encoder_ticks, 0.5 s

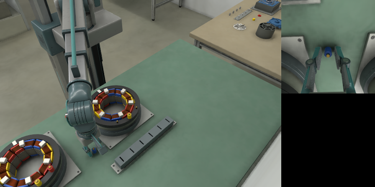R joints 31 85 113 113 0 -85 -31, 636 -349 21, 0 0 -100, 0 -100 0, 29. Torso joints 658. Base. Camera 1066 -492 767, -51 47 -73, 69 73 -1
2397,3015,113,113,2045,1079,1700,29,658,0,0,2048

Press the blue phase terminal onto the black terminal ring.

2398,3015,113,113,2045,1080,1700,0,658,0,0,2048
